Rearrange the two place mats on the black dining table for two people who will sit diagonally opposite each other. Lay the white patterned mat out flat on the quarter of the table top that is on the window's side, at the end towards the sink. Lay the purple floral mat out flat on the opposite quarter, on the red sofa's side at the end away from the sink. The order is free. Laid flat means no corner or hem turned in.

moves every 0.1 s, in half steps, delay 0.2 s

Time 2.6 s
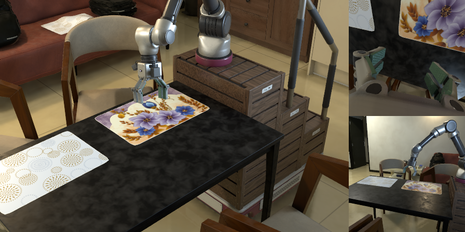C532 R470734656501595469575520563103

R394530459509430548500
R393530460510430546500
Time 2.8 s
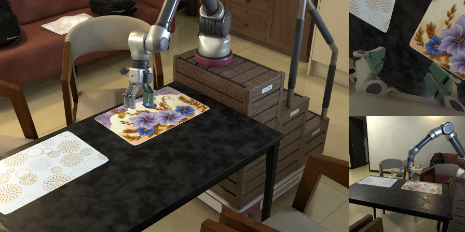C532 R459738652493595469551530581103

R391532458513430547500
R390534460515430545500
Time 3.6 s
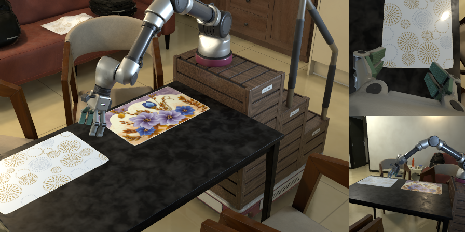C532 R412755634466589471445506583103

R419554469
R445548478
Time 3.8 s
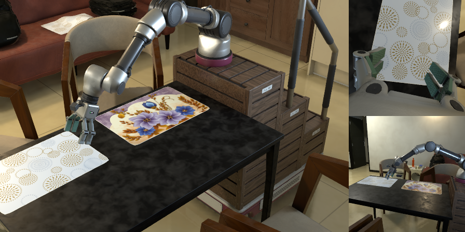C532 R400760630464588470437501578103

R468538487498500501500
R488522492
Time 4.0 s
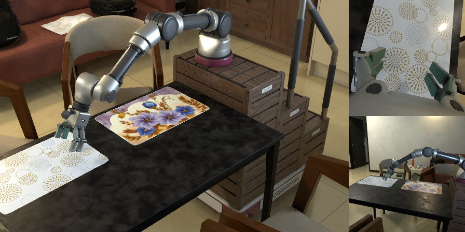C532 R392767627463588470437500577103

hold
R500498500
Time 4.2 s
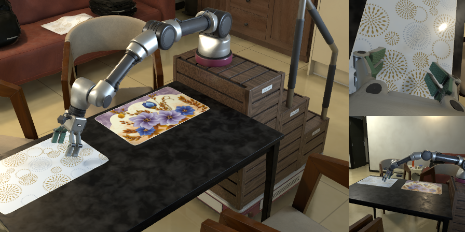C532 R390770626463588470437500577103

hold
hold
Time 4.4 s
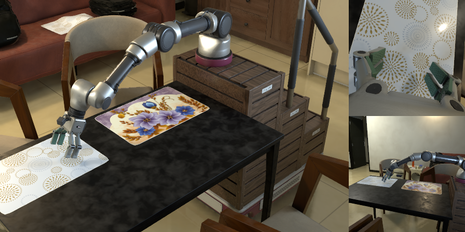C532 R389771626463588470437500577103

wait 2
R504492502
hold
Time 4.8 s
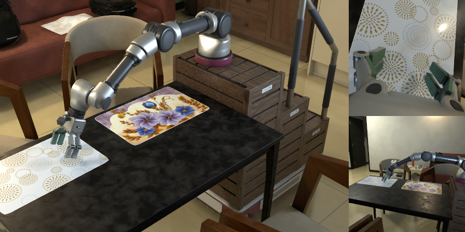C532 R389771626463588470437500577103

R503494500
hold
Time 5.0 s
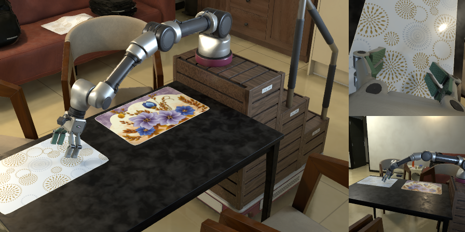C532 R390771626463588470437500577103

hold
hold
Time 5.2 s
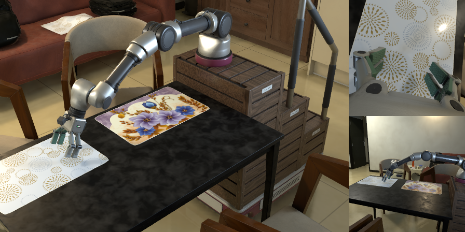C532 R390771626463588470437500577103

R501500502
R501504502
R501508502
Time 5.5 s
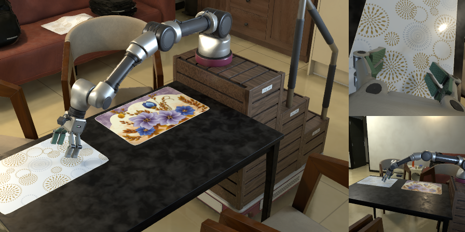C532 R390771626463588470437500577103

R501508502
R503508500
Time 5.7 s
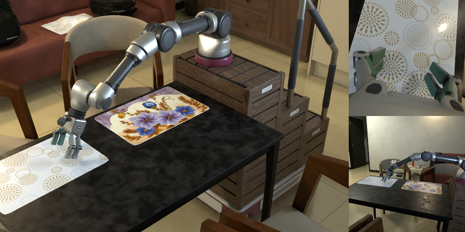C532 R390772626463588470437500577103

R503508500
R501508502
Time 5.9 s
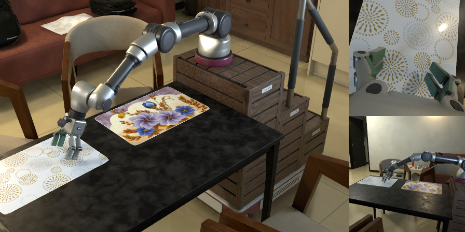C532 R390773626463588470437500577103

R501508502
R501508502
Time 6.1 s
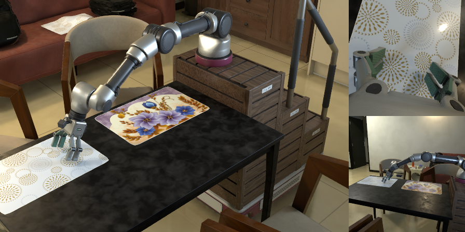C532 R390774626463588470437500577103

R501508502
R501496502
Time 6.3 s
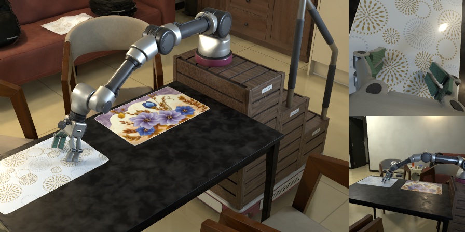C532 R390775625463588469437500577103

hold
hold
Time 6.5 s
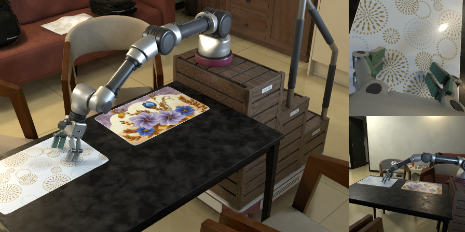C532 R390775625463588470437500577104

hold
hold
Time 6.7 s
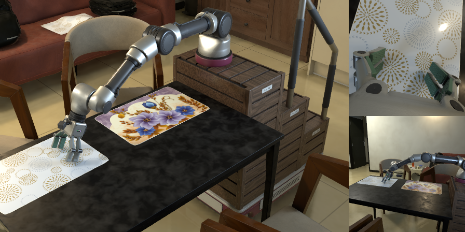C532 R390775625463588470437500577103

hold
R503500503
R504504502
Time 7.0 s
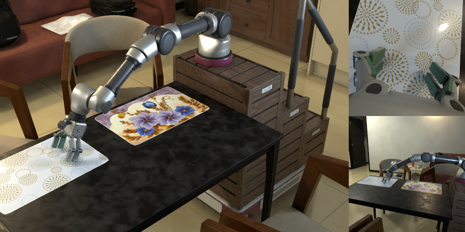C532 R390775626463588470437500577103

R509504498
R519504492
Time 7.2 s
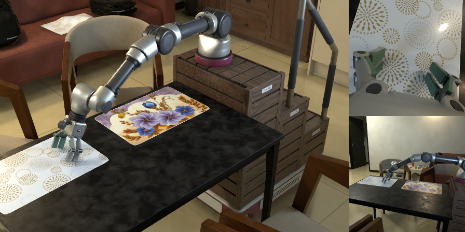C532 R390775626463588469437500577103

R534504479500498500500
R550504466499496498500
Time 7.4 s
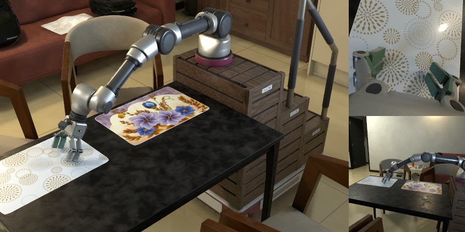C532 R390775625462588470437500577103

R566504454499492498500
R580504446500492500500
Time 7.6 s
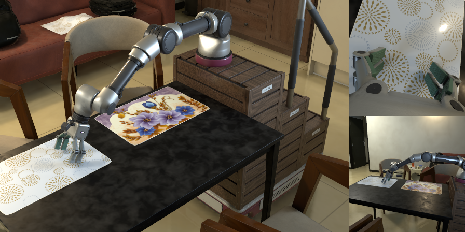C532 R394775622463588469436500577103

R586504440500494500500
R586502438
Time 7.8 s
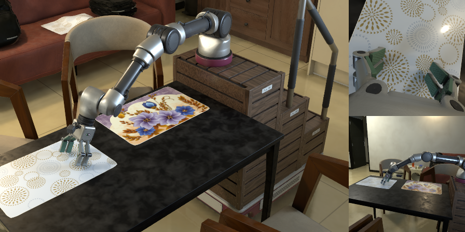C532 R401775617464588468434499575103

R586502438499500498500
R589502438
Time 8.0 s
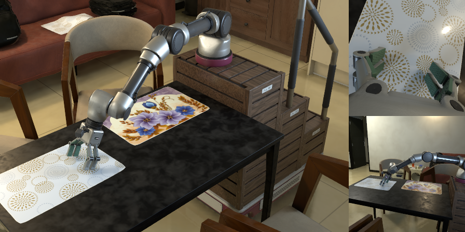C532 R410776611464588468432499574103

R589502441497502500500
R590502445497504500500
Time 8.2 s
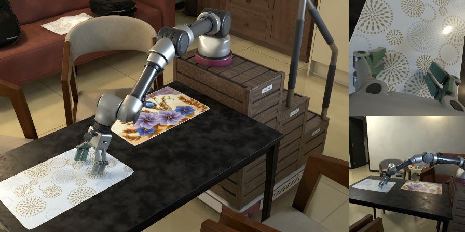C532 R419776604464588468433499574103

R594502450
R599502459499502498500
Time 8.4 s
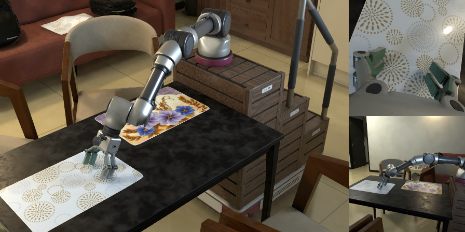C532 R428775598463588468433499575103

R602502472499504498500
R605502485499504498500
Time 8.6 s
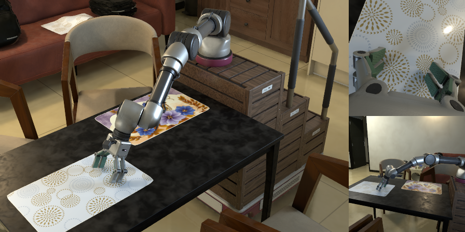C532 R437776593463588469434499575103

R605502500500504497500
R605502516500504497500
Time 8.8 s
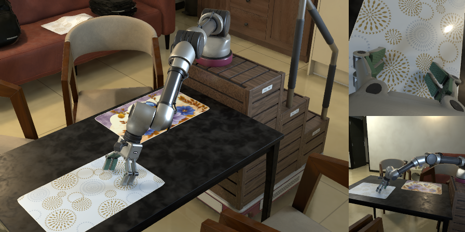C532 R448776590463588469435499576103

R601502533500504497500
R596502545500504497500
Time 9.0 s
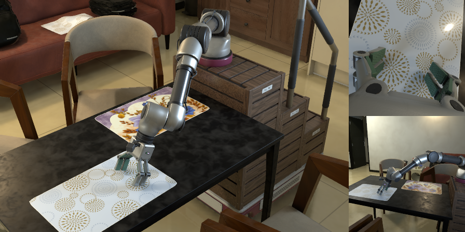C532 R459776590463588470437499577103

R590504557502504496500
R587504565
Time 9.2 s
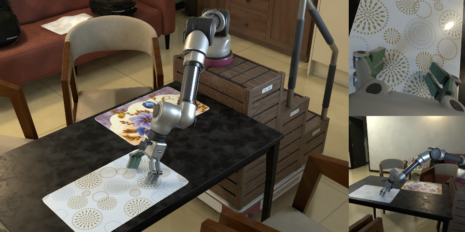C532 R469776594463588471438500578103

R582504572502502496500
R579504575
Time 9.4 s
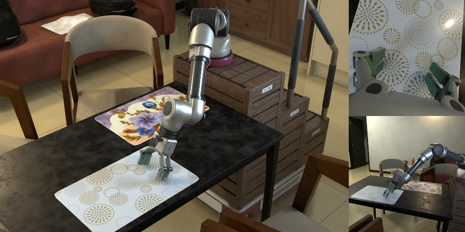C532 R478776599463589472439500579103

R577504576502500496500
R579506578
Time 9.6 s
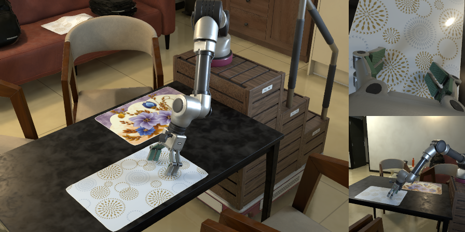C532 R487776607464589472439500579103

R577506576503500497500
R577506576505500496500
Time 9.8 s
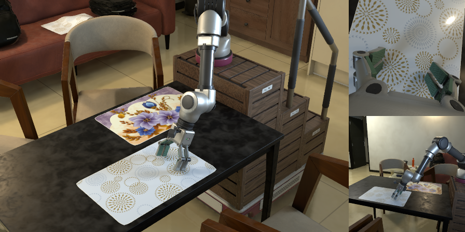C532 R495776614465589472439500579103

R577506576503500495500
R577506576
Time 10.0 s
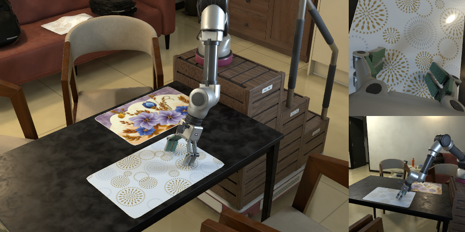C532 R503776621465590473439500579103

R579506575502500496500
R577506576
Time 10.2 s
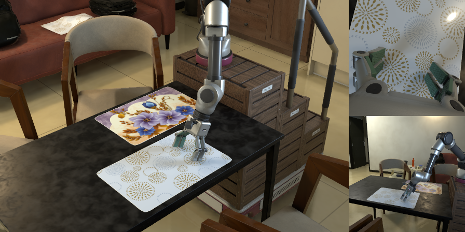C532 R511776629466590474439500579103

R577508576502500496500
R577508576
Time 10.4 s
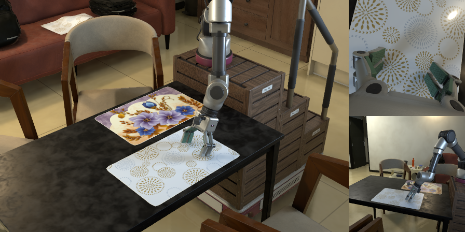C532 R519776636467591474439500579104

R579508575503502495500
R579508575
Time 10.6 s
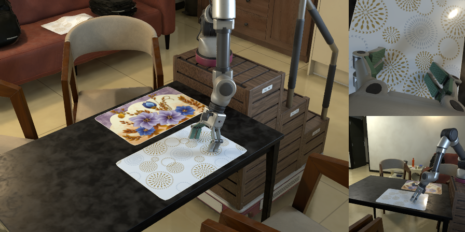C532 R527776644467591475439500579103

R578506573503500497500
R575506573
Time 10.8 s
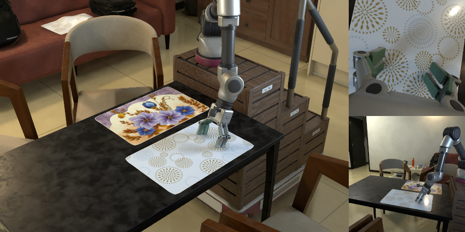C532 R535776651469592476440500580103

R564506564
R551506551502500496500
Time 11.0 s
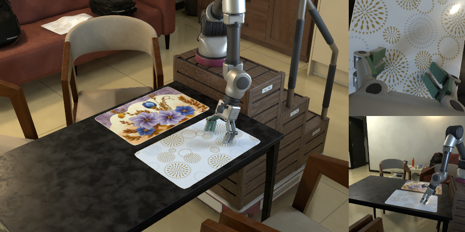C532 R543776659469592476439500580102

R537506537
R525504526
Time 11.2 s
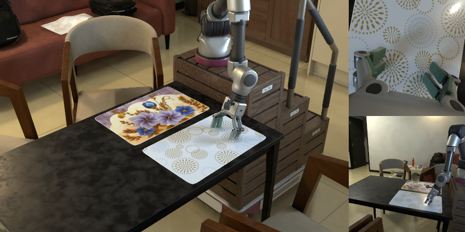C532 R549776665469592476439500579102

R516504516
hold
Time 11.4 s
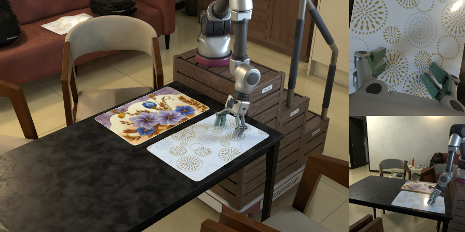C532 R552777668470593477439500580101

hold
hold
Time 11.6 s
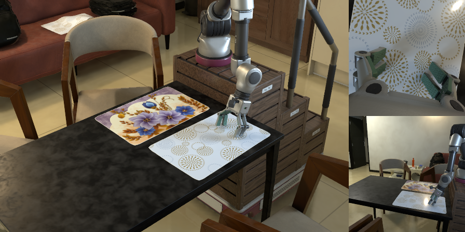C532 R554777669470593477439500580101

R496492501500500500503
R487478500
R463464500500502500500
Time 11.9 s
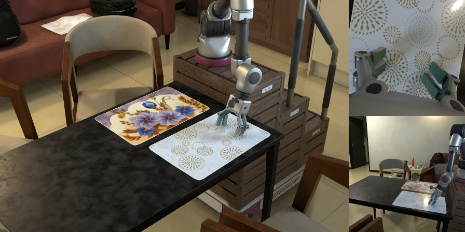C532 R554777669471593477439500580101

R438456500502504499500
R416460503503506497500
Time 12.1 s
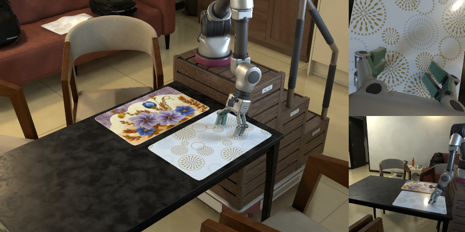C532 R552775669471593477439500580101

R404466510503510497500
R399476523502512496500
